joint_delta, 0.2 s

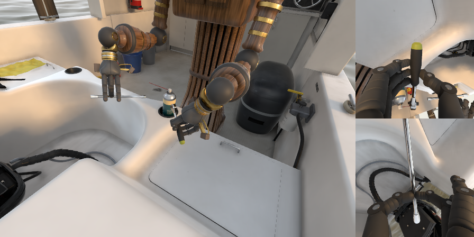R joints -3 7 108 25 -78 -50, 518 -199 653, 42 31 -85, 49 71 50, 0, tips 0 -10 128, 23 81 144, 0 7 130, -23 85 142. L joints 6 -3 92 27 -99 144, 475 106 614, -3 -49 -87, 77 -56 29, 13, tips 0 17 144, 23 -16 146, 0 -14 146, -23 -14 145. Torso joints 641. Camera 889 308 1041, -68 -35 -64, -51 86 7

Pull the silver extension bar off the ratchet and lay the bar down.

R452538519475523593500t500519486i500500500m500471473r500504497 L519513482466487438487t500468482i500517493m500520491r500517493
